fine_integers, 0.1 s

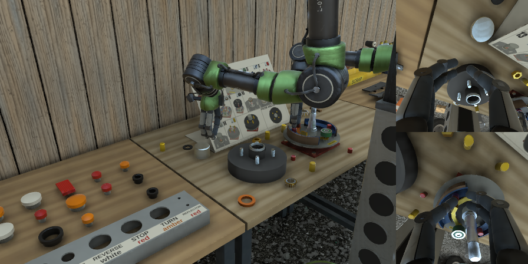R 300 -58 90, 0 1 -100, 55 -83 0, 14, tips 0 -16 145, 12 15 147, -12 15 146. L 380 262 123, -1 1 -100, 38 -92 -1, 15, tips 0 17 146, 12 -16 146, -12 -16 146. Base. Camera -429 914 618, 73 -54 -43, -61 -79 -5
29995,-5848,9043,-30054,-9020,-82,1433,0,-1634,14535,1152,1538,14683,-1152,1481,14634,37995,26161,12335,-30738,-6083,66,1529,0,1674,14570,1152,-1559,14641,-1151,-1571,14607,0,0,0

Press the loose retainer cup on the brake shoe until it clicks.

29918,-5899,6926,-30070,-9018,-99,1475,0,-1657,14562,1152,1524,14687,-1152,1490,14663,37912,26183,12357,-30744,-6084,64,1552,0,1667,14574,1151,-1527,14647,-1152,-1497,14598,8,3,2
